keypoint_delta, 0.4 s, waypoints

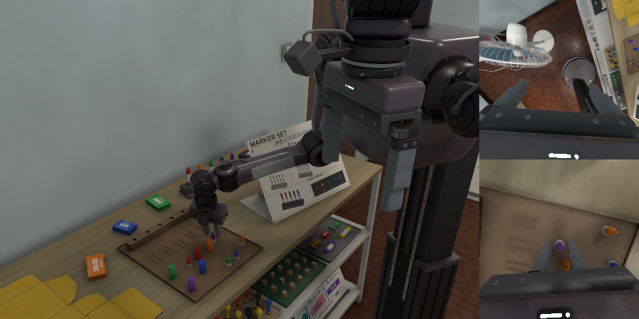R -96 802 1095, 9 98 20, 92 0 -39, 29. L 136 231 427, 0 100 0, -34 0 94, 110. Base. Camera 1647, -1 44 90, 100 1 0

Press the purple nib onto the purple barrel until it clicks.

R501513499525500490472500512 L500500500500500500500500500 B500500500
